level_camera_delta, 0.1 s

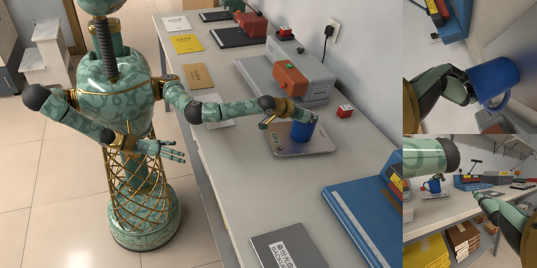R -108 719 694, 59 65 48, 74 -20 -65, 25, tips 47 87 63, 23 121 81, 4 128 85. L 351 661 803, 43 53 73, -86 0 50, 19, tips 12 -23 104, 17 -54 105, 4 -55 105. Camera 775, 0 68 73, 100 0 0

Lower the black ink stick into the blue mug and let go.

R500500500500500500501t501500500i500500500m500500500 L500501500500500500485t502486496i500511497m500503499
